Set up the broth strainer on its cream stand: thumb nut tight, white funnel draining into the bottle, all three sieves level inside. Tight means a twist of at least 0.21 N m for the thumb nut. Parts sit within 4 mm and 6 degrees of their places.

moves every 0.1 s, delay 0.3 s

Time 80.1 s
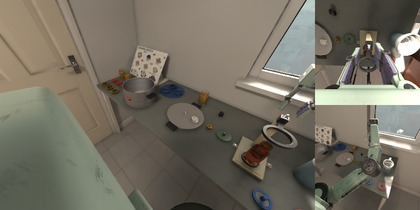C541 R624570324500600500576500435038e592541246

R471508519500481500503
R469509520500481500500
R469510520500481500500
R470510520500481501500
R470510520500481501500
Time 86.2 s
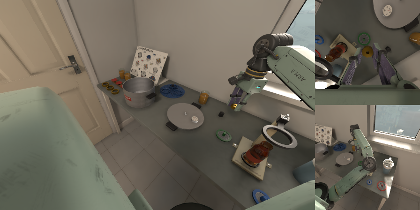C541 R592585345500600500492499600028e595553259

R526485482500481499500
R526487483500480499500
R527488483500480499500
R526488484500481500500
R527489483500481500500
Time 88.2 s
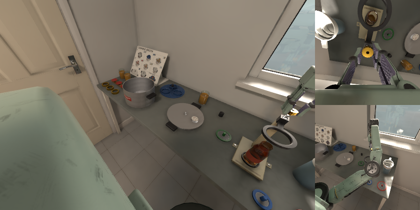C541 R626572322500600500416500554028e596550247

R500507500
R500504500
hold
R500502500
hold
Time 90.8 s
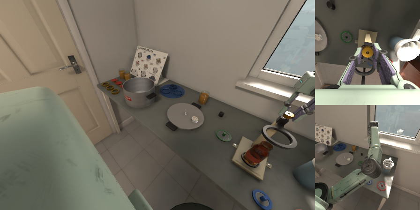C541 R625577322500600500574500433028e591540243

R501502500500558500500e501501500
R501502500500557500500
R501502500500556500500e499499500
R501502499500557500500e502503500
R501502499500557500500
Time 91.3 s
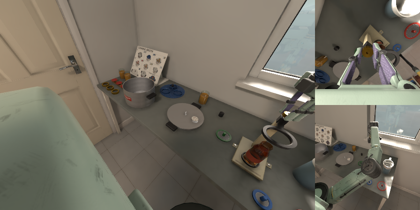C541 R626577323500600500481500402028e591540243

R501502499500557500500
R501502499500557500500
R500502499500554500500
R500502499500535500500
R500502499499513500500
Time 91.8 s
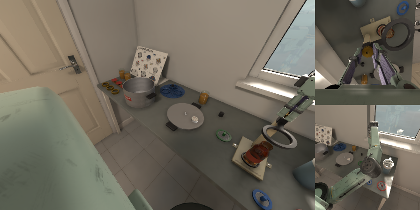C541 R626577323500600500406500465028e590538242

hold
hold
R500502499500500500510
R500502499500500500508
hold
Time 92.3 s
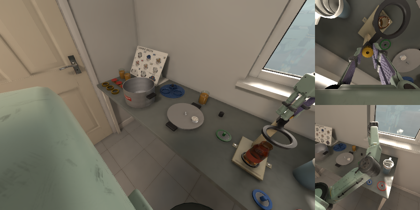C541 R626577323500600500400500506028e588535242

hold
R500500501499495500500
R500500501500476500500
R500500500500456500500
R500500499500445500500
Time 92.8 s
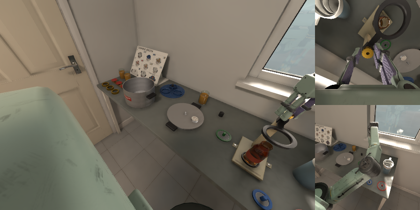C541 R626577322500600500400500506036e588535242

R500500500500443500500
R500500501500442500500
R500500500500443500500
R500500500500443500500
R500500500500442500500
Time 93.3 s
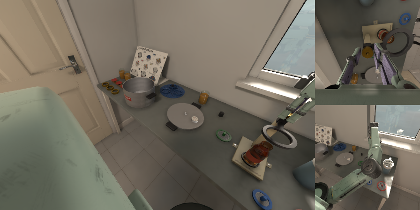C541 R626577322500600500429500429036e591540242

R499500500500442500500
R500500500500442500500
R500500500500443500500
R500500500500443500500
R500500500500442499500
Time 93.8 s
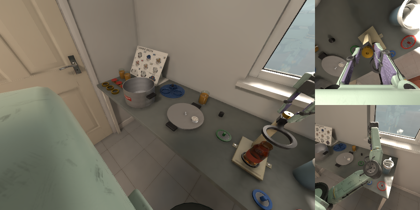C541 R625577322500600500526500403036e594545243

R500500500500441500500
R499500500500442500500
R499500500500442500500e500500500
R500500500500444500500
R500500500500443500500
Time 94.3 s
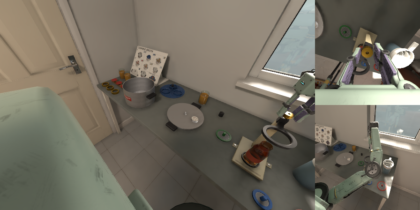C541 R626577322500600500597500474036e595549244

R500500501500442500500e501503501
R500500500500442500500e498496498
R500500499500443500500
R501500499500443500500
R500500501500443500500e500500501
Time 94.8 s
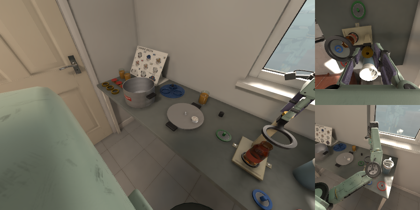C541 R625577323500600500571500571036e596551244

R500500500500447500500e498494498
R500499499500466500500
R500500500500486500500
hold
R500500500500500500476
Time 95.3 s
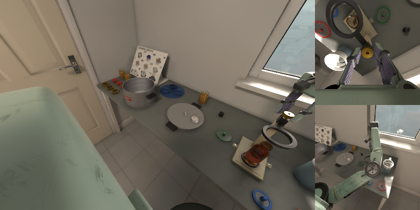C541 R626577322500600500480500598036e596550244

hold
R500500500
hold
hold
hold
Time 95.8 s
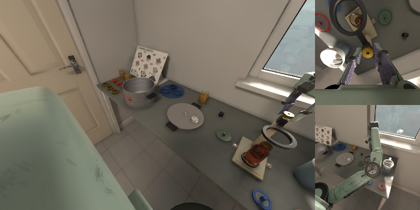C541 R625577322500600500475500597029e596549244

R500500500500504500500
R500500500500524500500
R500500500500545500500
R500500500500556500500
R500500500500557500500
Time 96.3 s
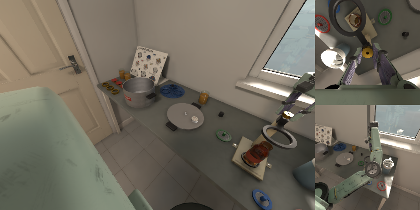C541 R625577322500600500480500598028e595549244

R500500500500557500500
R500500500500557500500
R500500500500557500500
R500500500500557500500
R500500500500557500500
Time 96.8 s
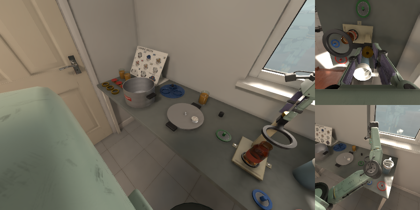C541 R625577323499600500572500569028e594546243

R500500499499557500500
R500500499499558500500e498496500
R500500499500558500500
R500500500500557500500e500500500
R499500500499557500500e500501501
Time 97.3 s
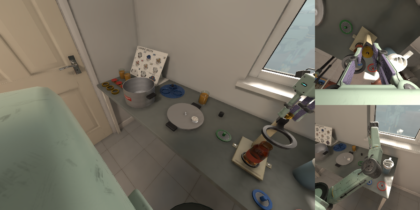C541 R626577323500600500596500472028e591541242

R499500500499558500500
R499500499500557500500e500500500
R499500499500557500500
R499500500499557501500e501502502
R499500500500558501500e502503502
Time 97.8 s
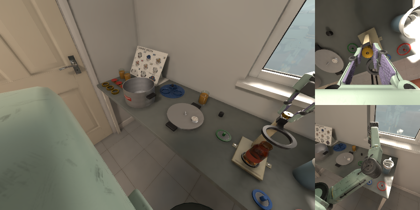C541 R625577323500600500524500403028e591539242

R499500500500558501500
R499500500500558500500e500500501
R499500500500558500500
R499500500500557501500e498496500
R499500500500553500500
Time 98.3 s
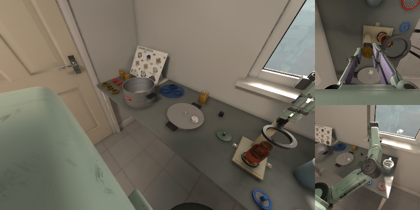C541 R626577322500600500428500431028e591539242

R499500500500535500500
R500500500500513501500
hold
hold
R499500500500500500510
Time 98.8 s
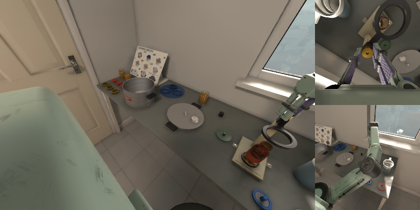C541 R626577322500600500400500506028e589537242

R499500500500500500508
hold
hold
R501500500500496500500
R500500500500477500500
R500500500500456500500
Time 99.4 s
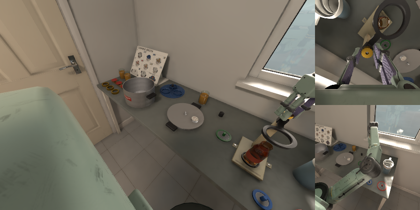C541 R625577322500600500400500506036e589537242

R500500500500444500500
R500500500500442500500
R500500500500442500500
R500500501500442500500
R500501500500443500500
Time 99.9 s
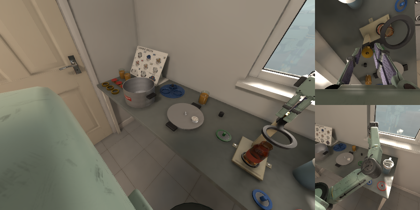C541 R625577322500600500411500455036e591540242

R500501500500442500500
R500500500500443500500
R500500500500443500500
R500500500500442500500
R500500500500443500500
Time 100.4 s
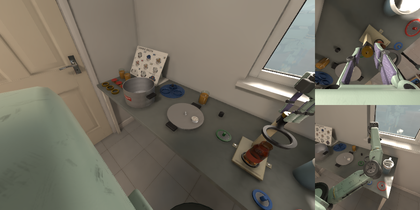C541 R625578322500600500495500400036e594545243

R500500500500443500500
R500500500500443500500
R500500500500442500500e500500501
R500500500500443499500
R500500500500443499500
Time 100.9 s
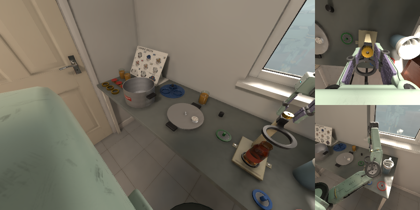C541 R625577322499600500583500445036e596550244

R500500500500442500500e500499500
R500500500500441501500e498495499
R500500500500442500500
R500500500500443500500
R500500500500442500500e499498500
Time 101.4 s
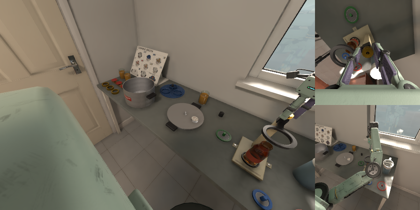C541 R625578322500600500590500544036e596550244

R500500500500442500500
R500500500500447500500
R500500501500466500500
R501500500500487500500
R500500499
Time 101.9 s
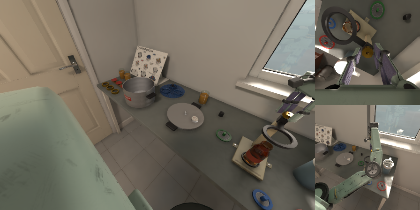C541 R625577322500600500506500600036e596550244

R500500499500500500476
hold
hold
hold
hold
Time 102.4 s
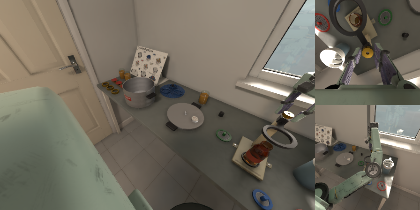C541 R625577322500600500475500597035e596551244

hold
R500500500500504500500
R500500500500524500500
R500500500500545500500
R500500500500555500500
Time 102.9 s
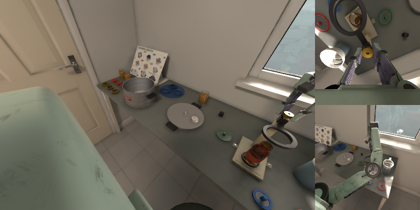C541 R625577322500600500475500597028e596551244

R500500500500557500500e496488497
R500500500500557500500
R500500500500559500500
R500500500500557500500
R500500500500558500500
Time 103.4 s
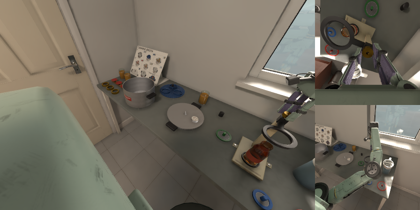C541 R625577322500600500546500589028e595548243

R500500500499558500500
R500500500500558500500
R500500500500558500500
R500500499500559500500e498497500
R500500499500558500500
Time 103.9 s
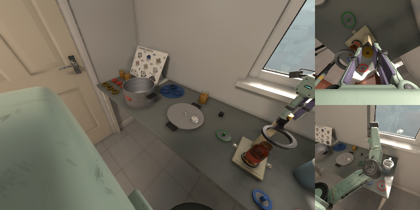C541 R625578323500600500600500504028e593543242

R500500499500557501500e499498501
R500500499500557501500e502502501
R500500499500558500500
R499500499500558500500e501500500
R499500499500557500500e501502500
